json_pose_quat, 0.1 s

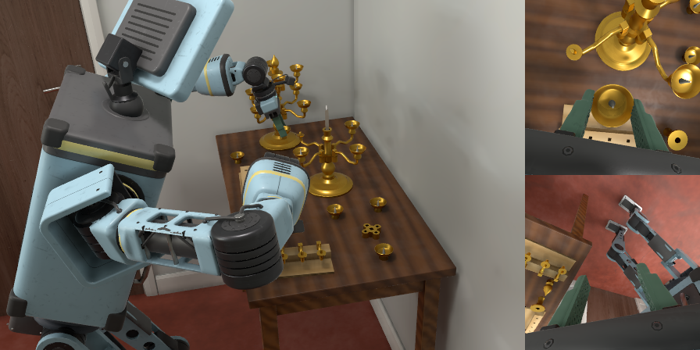R 333 -147 253, -25 20 -95, -72 -70 4, 60. L 497 503 204, 32 -6 -94, -14 -99 2, 45. Base. Camera 249 -1234 1055, 9 86 -50, 99 -14 -8
{"right": {"position": [0.333, -0.147, 0.253], "rotation": [0.044, -0.908, 0.387, 0.155], "gripper": 0.060}, "left": {"position": [0.497, 0.503, 0.204], "rotation": [0.020, 0.984, -0.066, 0.166], "gripper": 0.045}, "base": [0.000, 0.000, 0.000]}

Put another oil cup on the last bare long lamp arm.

{"left": {"position": [0.537, 0.542, 0.213], "rotation": [0.029, 0.980, -0.100, 0.168], "gripper": 0.035}}
